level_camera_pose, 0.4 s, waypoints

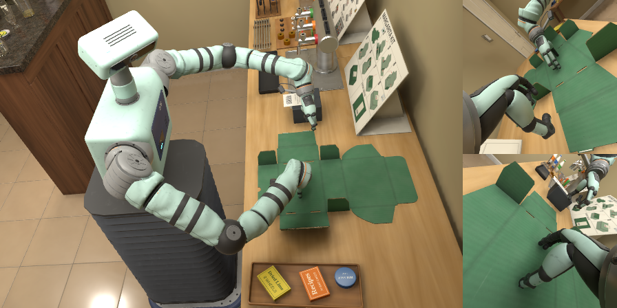R 44 1102 896, 1 100 1, 29 -1 96, 73, tips 13 -3 105, 18 82 106, 3 82 104. L 101 1034 1105, 4 99 -14, -22 14 97, 28, tips 13 -11 91, 13 -67 92, 5 -36 62. Base. Camera 1116, -13 71 70, 98 18 0
R511776474501600501529499596073t500500500i500500500m500500500 L525758526504599486478514597028t500500500i500500500m500500500 B500500500

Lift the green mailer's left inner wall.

R511778473500600500529500596071t500501500m501499501 L515768536502600492478508597029t500501500m501500500
